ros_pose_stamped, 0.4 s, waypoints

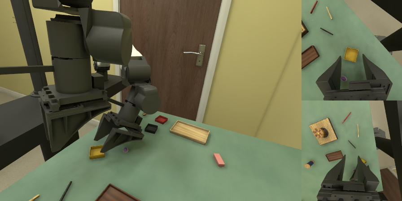R 365 -297 149, -2 -5 -100, -86 52 0, 36. L 358 -158 32, -26 -44 -86, -78 62 -8, 63. Camera 587 -454 334, -25 88 -41, 95 30 6
right_pose: {position: {x: 0.3650, y: -0.2968, z: 0.1487}, orientation: {x: 0.492, y: -0.870, z: 0.014, w: 0.021}}
right_gripper: {position: 0.0360}
left_pose: {position: {x: 0.3579, y: -0.1579, z: 0.0317}, orientation: {x: 0.407, y: -0.873, z: 0.151, w: 0.222}}
left_gripper: {position: 0.0630}

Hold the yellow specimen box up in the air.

right_pose: {position: {x: 0.3651, y: -0.2967, z: 0.1488}, orientation: {x: 0.491, y: -0.871, z: 0.015, w: 0.021}}
left_pose: {position: {x: 0.3603, y: -0.1542, z: 0.0165}, orientation: {x: 0.405, y: -0.874, z: 0.147, w: 0.225}}
